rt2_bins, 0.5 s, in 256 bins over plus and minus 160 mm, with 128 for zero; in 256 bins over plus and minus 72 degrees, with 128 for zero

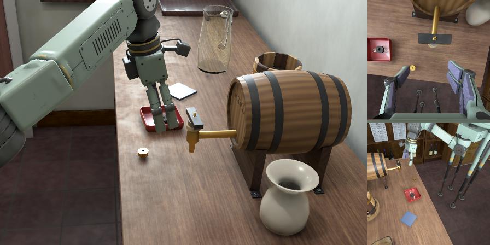R 719 -124 161, 23 -5 -97, -17 -99 1, 85. Camera 387 -866 637, 39 76 -52, 90 -43 6

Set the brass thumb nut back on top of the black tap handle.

0 124 178 62 131 147 143 159
